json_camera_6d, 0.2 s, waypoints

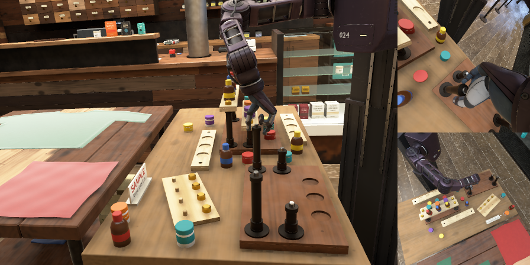R 168 -9 936, -24 91 34, 97 23 6, 22, tips 13 16 105, 13 63 105, 6 37 62, -8 34 55, -18 32 50. Base. Camera 477, -7 -94 -34
{"arm": {"position": [0.168, -0.009, 0.936], "rotation": [0.022, -0.342, 0.939, 0.971, 0.233, 0.062], "gripper": 0.022, "thumb": [0.013, 0.016, 0.105], "index": [0.013, 0.063, 0.105], "middle": [0.006, 0.037, 0.062], "ring": [-0.008, 0.034, 0.055], "little": [-0.018, 0.032, 0.050]}, "base": [0.000, 0.000, 0.000]}

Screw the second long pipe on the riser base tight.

{"arm": {"position": [0.167, -0.008, 0.936], "rotation": [-0.457, -0.276, 0.846, 0.864, 0.088, 0.496], "gripper": 0.021, "thumb": [0.012, 0.016, 0.105], "index": [0.013, 0.063, 0.105], "middle": [0.006, 0.037, 0.062], "ring": [-0.008, 0.034, 0.055], "little": [-0.017, 0.032, 0.049]}, "base": [0.000, 0.000, 0.000]}
